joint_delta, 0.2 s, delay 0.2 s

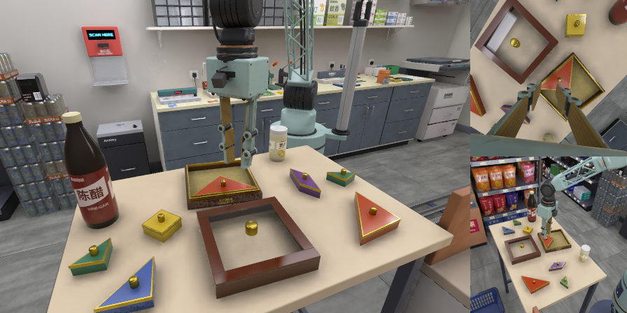R joints 3 25 102 0 53 13, 744 -35 134, 0 0 -100, -27 -96 0, 42. Torso joints 158. Base. Camera 1291 192 425, -83 -35 -44, -39 92 -1

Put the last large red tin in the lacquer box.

R424496506506500554500 B500500500
